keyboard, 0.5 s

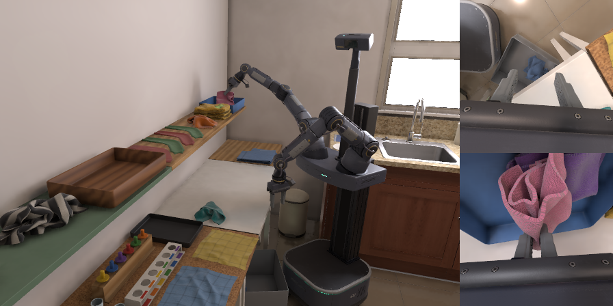R -23 391 2409, -61 79 9, -27 -11 -96, 10. L 253 798 1526, 1 100 0, -86 1 -52, 55. Base. Camera 1670, 0 33 94, 100 -1 0

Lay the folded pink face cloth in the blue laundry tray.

R> d12 f36 w37 k6 j2 x5
